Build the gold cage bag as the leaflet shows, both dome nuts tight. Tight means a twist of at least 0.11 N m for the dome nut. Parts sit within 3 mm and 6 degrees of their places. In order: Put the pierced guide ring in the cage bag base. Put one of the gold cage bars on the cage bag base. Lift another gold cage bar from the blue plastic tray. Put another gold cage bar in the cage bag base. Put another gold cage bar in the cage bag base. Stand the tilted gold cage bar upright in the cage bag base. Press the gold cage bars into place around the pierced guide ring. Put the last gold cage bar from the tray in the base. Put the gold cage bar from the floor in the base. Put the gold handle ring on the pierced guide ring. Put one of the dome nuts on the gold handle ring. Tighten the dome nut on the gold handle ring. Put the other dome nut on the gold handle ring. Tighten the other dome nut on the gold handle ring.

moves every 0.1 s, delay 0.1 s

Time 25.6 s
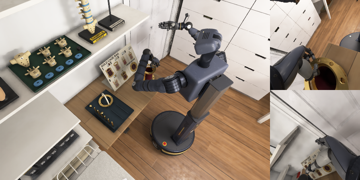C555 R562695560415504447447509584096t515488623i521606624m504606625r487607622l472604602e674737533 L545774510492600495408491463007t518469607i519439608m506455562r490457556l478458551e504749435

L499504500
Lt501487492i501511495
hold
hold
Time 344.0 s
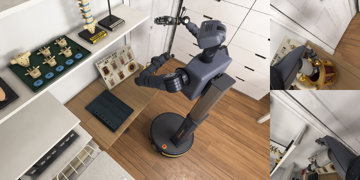C555 R550678551419504442442509581096t515488623i521606624m504606625r487607622l472604602e664720530 L547768511484598492546500411021t515471624i524435625m506435625r490460566l479461560e509732436

Lt501500500i500505500m500504500
Lt500501500i500505500m500504501
Lt501496499i499501500m501500500
L500500500500504500500t501490498i499502499m500501499r500500498l500499498
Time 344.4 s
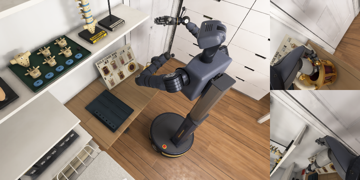C555 R550678551419504442442509581096t515488623i521606624m504606625r487607622l472604602e664720530 L547767512485598491550500413017t515471625i524440626m506439626r490460566l479461560e510733437

L500500499500517500500t501485496i499504498m500503498r500500497l501500497
L500500499500531500500i499505498m500504498l501499497
L499500499500543500500t501486496i499507498m500505498r500500497l501499497e466482478
L499500498500550499500r500500497
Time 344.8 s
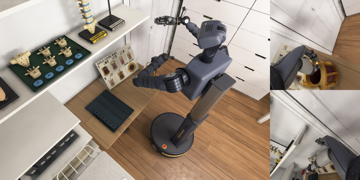C555 R550678550419504442442508581096t515488623i521606624m504606625r487607622l472604602e664720530 L547768511482598496520500402014t515468624i524439625m506439625r490460563l479461557e505731433

L499500498500553499500l500500498
L499500498500552499500r500500497l500500498
L499500499500548499500e477465496
L498500499500543499500m500506498r500499497l500499498
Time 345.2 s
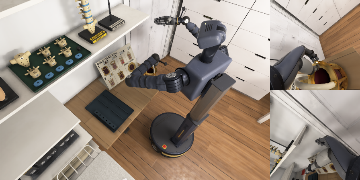C555 R550678551419504442442509581096t515488623i521606624m504606625r487607622l472604602e664720530 L547768511484598508448499415014t515467624i524439626m506439625r490460560l479460554e492720425

L498500499500541499500
L498500500500540499500
L498499500500540499500t500488496r500499498l500499498
L498500500500544499500
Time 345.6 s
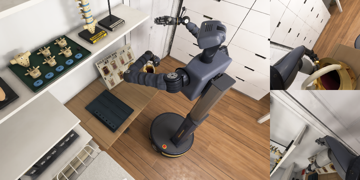C555 R550678551419504442442509581096t515488623i521606624m504606625r487607622l472604602e664720530 L546768511492598515409499459014t516467624i524439626m506439625r490459557l478459552e488710427

L498500500500548499500
L498500501500551499500
L498500501500553500500
L499500501500554500500e534488541
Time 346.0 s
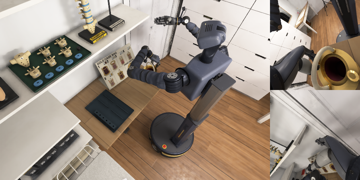C555 R550678551419504442442509581096t515488623i521606624m504606625r487607622l472604602e664720530 L546768511505598517404500528014t515467624i524439626m506439625r490458556l478458551e495711438

L499500501500553500500e537481543
L499499501500547501500
L499499501500539501500
L499499501500524501500t499489497i499506498r499499500
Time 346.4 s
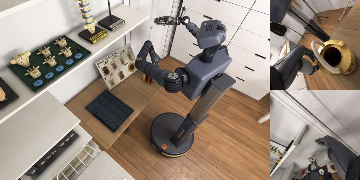C555 R550678551419504442442509581096t515488623i521606624m504606625r487607622l472604602e664720530 L546768511515598510447500585014t515467624i524439626m506439625r490458556l478458551e509706455

L499499500500510501500t499491497m499505497
Lt499492498i499505498m500504498
L499499500500500500500t499492498m500504498
L500499500
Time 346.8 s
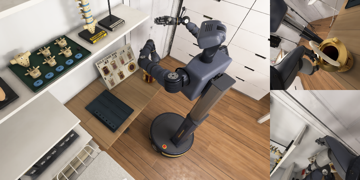C555 R550678551419504442442509581096t515488623i521606624m504606625r487607622l472604602e664720530 L546768511516598507460500592014t515468624i524439625m506439625r490457556l478458551e515705459

Li499504499
L500499499500501500500t500496499i499502500m500502499
L500499499500504500500t500499500i500500501m499500500
L500499499500497500500t500501500i500499500m500498500
L501500499500482500500t500502500i500497499m500497500
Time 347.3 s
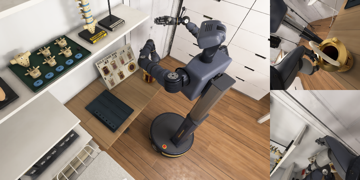C555 R550678551419504442442509581096t515488623i521606624m504606625r487607622l472604602e664720530 L546768512516598507462500593015t515469625i524439626m506438625r490457556l478458551e515705459

L501500498500466500500t500504500i500496499m501496500e472505479
L500500498500455500500i500496500
L500500498500449500500i500497500m500498500r500500501l500500501
L501500498500446500500m500499500r500500503l500501504e462508458
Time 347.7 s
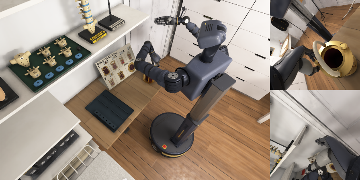C555 R550678551419504442442509581096t515488623i521606624m504606625r487607622l472604602e664720530 L546768512511599513427500568023t515473625i524435625m507434625r490457556l478458551e506707451

L501499499501447500500m500499500r500501504l501503504
L502500499501448499500r500502507l500501504
L502500499501451499500l500500502e477496469
L502500499501455499500r500499503l501500502
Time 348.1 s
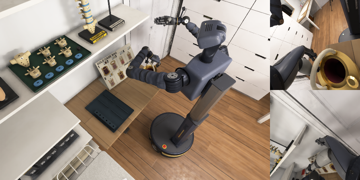C555 R550678551419504442442508581096t515488623i521606624m504606625r487607622l472604602e664720530 L546768511498599517400499498025t515473625i524434625m507433625r490459561l478460555e492709435

L502499500501459500500r500500502l501500502e490501483
L503500500500460500500e500522484
L502500500500459499500l500500502e507534485
L501500501500456500500r500501501
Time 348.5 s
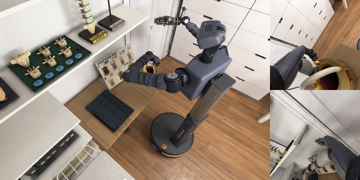C555 R550678551419504442442509581096t515488623i521606624m504606625r487607622l472604602e664720530 L547768511488598513420499439025t515473625i524434625m507433625r490459565l478460557e488711426

L501500502501452501500
L501499503501448501500l500500501
L501500502500447500500
L501500502500449501500l501501501
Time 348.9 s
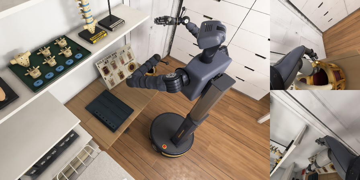C555 R550678550419504442442509581096t515488623i521606624m504606625r487607622l472604602e664720530 L547768511483598504477500403025t515473625i524434625m507433625r490460566l478460559e495724426

L500500502500455501500
L500500501500465501500
L500500500499481501500
hold
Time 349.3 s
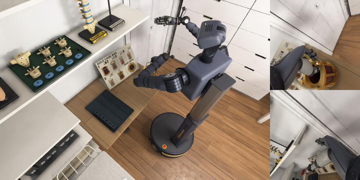C555 R550678551419504442442509581096t515488623i521606624m504606625r487607622l472604602e664720530 L547767512485599494541501409025t515473625i524434625m507433625r490460566l479461560e508733435

hold
hold
hold
hold
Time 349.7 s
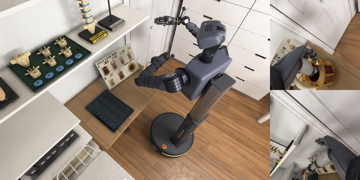C555 R550678551419504442442509581096t515488623i521606624m504606625r487607622l472604602e664720530 L547767512485598492545500411025t515473625i524434625m507433625r490460566l479461560e510733436

L500501500
hold
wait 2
L500500500500497500500t500494499i500504500m500505500
L500500500500495500500
